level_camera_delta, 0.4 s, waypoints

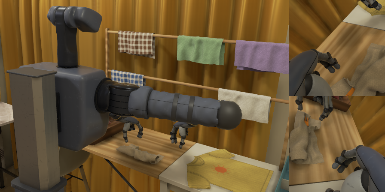R 175 573 1205, -10 99 -5, -42 0 91, 40, tips 15 19 124, 24 74 125, 6 74 125, -10 40 66, -21 39 60. L -36 598 1304, 12 99 1, -81 10 -58, 61, tips 15 -9 124, 24 -85 125, 7 -85 125, -10 -40 66, -21 -39 59. Base. Camera 680, 1 28 96, 100 -4 0

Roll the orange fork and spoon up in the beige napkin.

R532494472503520492501t500500500i500500500m500500500r500500499l500500500 L519528463514462496501t500500500i500500500m500500500r500500500l501500500 B500500500
